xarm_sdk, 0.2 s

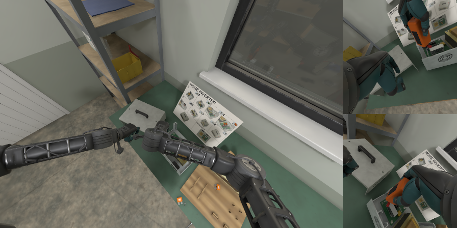R 459 120 204, 1 0 -100, 100 -8 1, 36, tips 14 20 124, 20 71 125, 4 71 125, -13 67 122. L 417 276 173, 0 1 -100, -94 35 0, 6, tips 18 -32 106, 18 -62 108, 7 -43 74, -10 -40 66. Base. Head 11 59. Camera 227 14 827, 51 10 -86, 20 -98 0
right.set_servo_cartesian([459.0, 120.0, 203.6, 179.7, 0.2, 85.6])
right.set_gripper_position(315)
right.move_thumb(14.4, 20.4, 124.3)
right.move_index(19.9, 70.7, 125.4)
right.move_middle(3.6, 71.1, 125.2)
right.move_ring(-13.0, 67.4, 121.7)
left.set_servo_cartesian([416.7, 276.2, 172.5, 179.9, 0.4, -110.2])
left.set_gripper_position(49)
left.move_thumb(17.6, -31.9, 106.5)
left.move_index(18.0, -61.7, 107.8)
left.move_middle(6.5, -43.2, 74.1)
left.move_ring(-9.8, -40.2, 66.0)
base.move(0.0, 0.0, 0.0)
head.move(11.4, 58.9)

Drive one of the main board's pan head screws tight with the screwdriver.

right.set_servo_cartesian([458.2, 118.8, 198.7, 179.8, 0.3, 85.5])
right.set_gripper_position(186)
right.move_thumb(16.6, 62.3, 107.4)
right.move_index(20.2, 47.3, 117.5)
right.move_middle(4.3, 57.9, 120.7)
right.move_ring(-12.3, 61.8, 119.8)
left.set_servo_cartesian([416.4, 276.3, 172.2, 179.9, 0.4, -110.2])
left.set_gripper_position(53)
left.move_thumb(17.7, -31.7, 106.4)
left.move_index(18.0, -61.5, 107.7)
left.move_middle(6.5, -43.3, 74.3)
left.move_ring(-9.8, -40.3, 66.0)
head.move(11.5, 58.9)
